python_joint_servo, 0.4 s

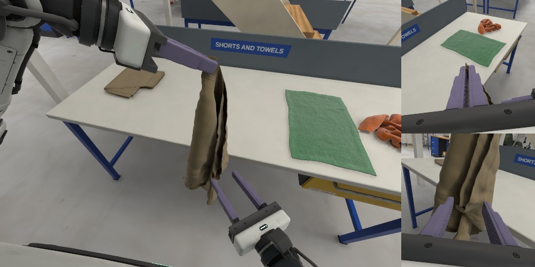R joints -28 27 -35 134 -26 -20 -150, 363 -27 925, 82 54 -20, 55 -83 0, 57. L joints 68 44 -36 127 -101 73 19, 457 45 1215, 49 -71 -50, -82 -57 0, 4. Torso joints 399. Base. Head 9 49. Camera 147 12 1366, 65 10 -75, 15 -99 0
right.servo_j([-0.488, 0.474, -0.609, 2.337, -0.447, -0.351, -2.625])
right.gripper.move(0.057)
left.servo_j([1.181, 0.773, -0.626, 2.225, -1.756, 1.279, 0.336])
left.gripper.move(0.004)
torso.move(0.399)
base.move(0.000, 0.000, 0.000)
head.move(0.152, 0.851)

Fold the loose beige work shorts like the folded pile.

right.servo_j([-0.313, 0.437, -0.691, 2.225, -0.463, -0.411, -2.558])
left.servo_j([1.180, 0.775, -0.624, 2.228, -1.756, 1.276, 0.337])
left.gripper.move(0.000)
